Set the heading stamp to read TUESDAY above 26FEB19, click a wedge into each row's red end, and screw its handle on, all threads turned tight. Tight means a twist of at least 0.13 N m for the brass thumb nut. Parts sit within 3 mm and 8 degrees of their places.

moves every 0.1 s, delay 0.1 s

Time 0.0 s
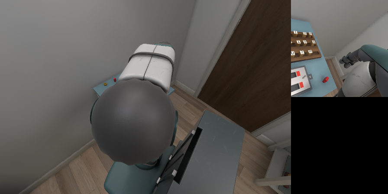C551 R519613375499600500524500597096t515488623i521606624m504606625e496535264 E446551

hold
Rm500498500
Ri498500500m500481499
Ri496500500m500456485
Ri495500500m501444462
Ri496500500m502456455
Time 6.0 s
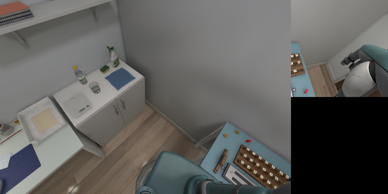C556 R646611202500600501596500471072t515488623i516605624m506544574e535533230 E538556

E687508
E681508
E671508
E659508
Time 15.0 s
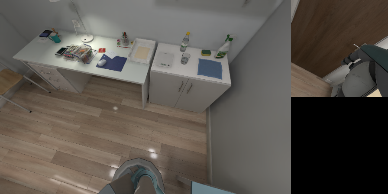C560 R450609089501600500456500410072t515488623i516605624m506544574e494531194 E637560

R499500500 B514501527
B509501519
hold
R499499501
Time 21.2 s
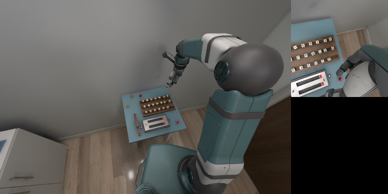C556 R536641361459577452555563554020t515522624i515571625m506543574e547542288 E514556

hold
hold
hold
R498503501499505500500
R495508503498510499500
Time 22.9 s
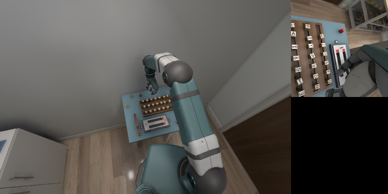C556 R506680377466594503566526429020t515522624i515571625m506543574e527575318 E514556

R487534508500518489500
R493530505500510493500
R498523502500505497500
R500516501
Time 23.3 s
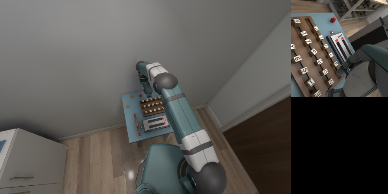C556 R501693380483598507551515415020t515522624i515571625m506543574e520595324 E514556

R501508501
R501503500
hold
hold
hold
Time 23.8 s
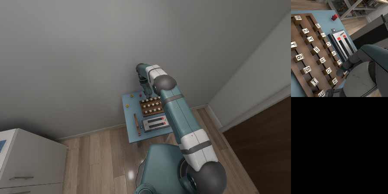C556 R501697381483598508550516415020t515522624i515571625m506543574e520599325 E514556

hold
R502504501
R503509503500499501500
R505516505
R506522506499499501500
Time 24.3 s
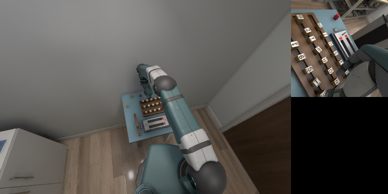C556 R502699382482598508551516415020t515522624i515571625m506543574e520600326 E514556

R505526504
R503527502
R501523501
R500517501
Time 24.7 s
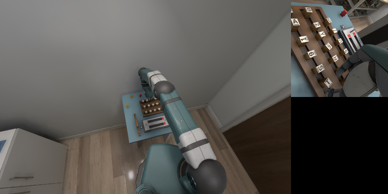C556 R504710383481598506551515415020t515522624i515571625m506543574e521611327 E514556

R500509500
R500504500
hold
hold
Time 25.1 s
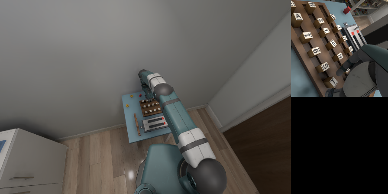C556 R503714383481598507551516415020t515522624i515571625m506543574e521616328 E514556

hold
R500495500
R500490500
R500486499
R500485499500500500500
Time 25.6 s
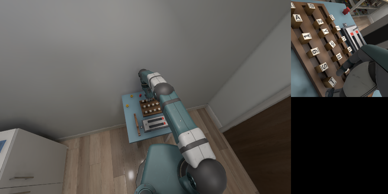C556 R503712383481598507551516415020t515522624i515571625m506543574e521614328 E514556

R500494499
R500505499500501500500
R500512500
R500513500
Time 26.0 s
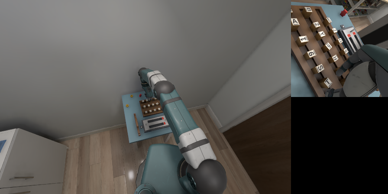C556 R503709383481598507551516415020t515522624i515571625m506543574e521611327 E514556

R500510500500500500500
R501505499
hold
R500500500
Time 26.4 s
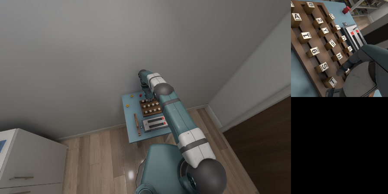C556 R503714383481598507551515415020t515522624i515571625m506543574e521615328 E514556

hold
hold
R500504500t500505500i500497500
R500508500
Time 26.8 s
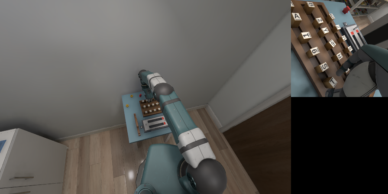C556 R503714383481598507551516415020t515522624i515571625m506543574e521615328 E514556

R500513500t500505500
R500515500t500504500i500497500
R500512500t500504500i500497500
R501507500i500497500
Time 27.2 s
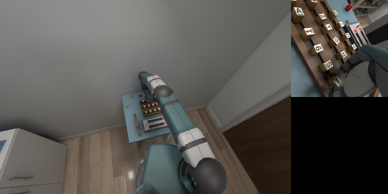C556 R503719383481598507551516415013t516528624i515568625m506543574e521620327 E514556

R500507501t500504500i500498501
Ri500498501
Rt500504500
R501505501t499504500i500499501
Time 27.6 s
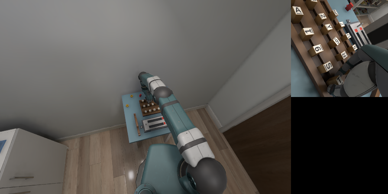C556 R503719383482598507551515415006t516532624i516562624m506543574e521621328 E514556

R501499501t499499500i500498501
R501491501t500503499i500499500
R501480499501499501500t501509497i501493497m500500498
R501472496501498502500t501516495i502488495m500500497
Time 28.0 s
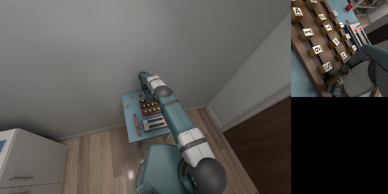C556 R503718383482598507551515415005t515532625i515561626m506543574e521619327 E514556

R503474489502492505500t501516495i502487495
R505481479502484510500i502487496m500500497
R509489466504475514500m500500497
R511496456506467517500m500500497
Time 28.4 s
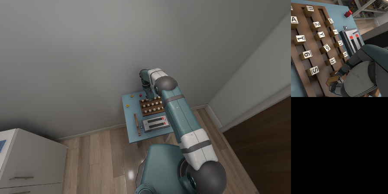C556 R504708378473596507559522423001t515535624i516560624m507544571e522599326 E514556

R512500449507461518500m500500497
R512502446509456518500
R512502445510455516500t502515495i502487495m500500497
R510501447510456512500
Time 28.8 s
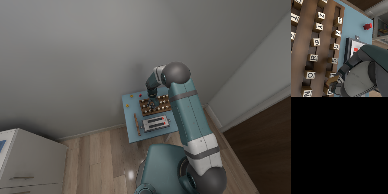C556 R508707358448585495582548467002t515535624i516560625m507544567e526575318 E514556

R508504456508463509500m500500497
R506509467507471506500
R503514480504482503500
R502517490502491501500m500501498
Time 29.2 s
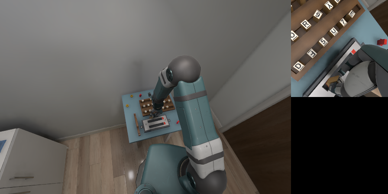C556 R511708339445580476578560520002t515535624i516560625m507544564e528566313 E514556

R501517497
R500514500500499500500
R500508500
hold
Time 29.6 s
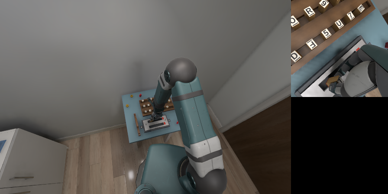C556 R512715336446579472575561527002t515535624i516560625m507545563e527571316 E514556

hold
R500494500
R500488500
R502481501501498501500
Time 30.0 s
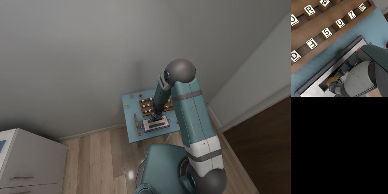C556 R512715336446579472575561527002t515535624i516560625m507545563e527571315 E514556

R506477504503495501500
R513478511507489502500
R521484516510481503500
R527491522515474501500
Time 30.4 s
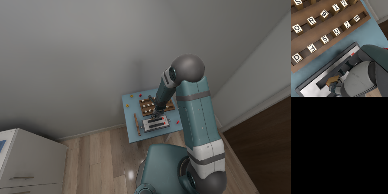C556 R515706338447580472571560536002t515535624i516560625m507545563e531563311 E514556

R532496526518469499500
R534498528520465495500
R534499527521464491500
R534499526521464487500
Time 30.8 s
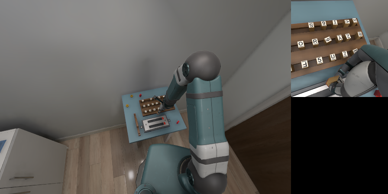C556 R528704348461588472547545576002t515535624i516560625m507545563e541561312 E514556

R533499525520465483500
R533500524520465480500
R531503523519467477500
R527508519516473479500
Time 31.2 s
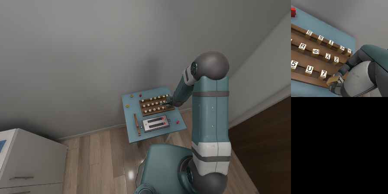C556 R543704360495599488506512599002t515535624i516560625m507545563e548563314 E514556

R521515515512480482500
R514520509508487487500
R508521505504493493500
R503518502502497497500t503515495
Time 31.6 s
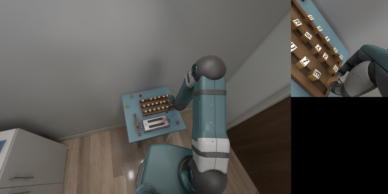C556 R553709367522597509475497597002t515535624i516560625m507545563e551572319 E514556

R501513500
R500507499
hold
hold
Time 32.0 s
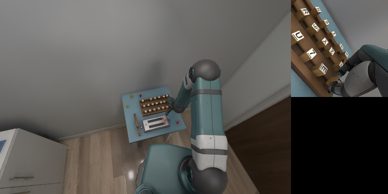C556 R554715368524596511473496596002t515535624i516560624m507545563e552577323 E514556

hold
R500501500t502513495i501490496
R500502500499499499500t502512496i501491497
R500502500t502511496i501492497
R500502500499499499500t502509497
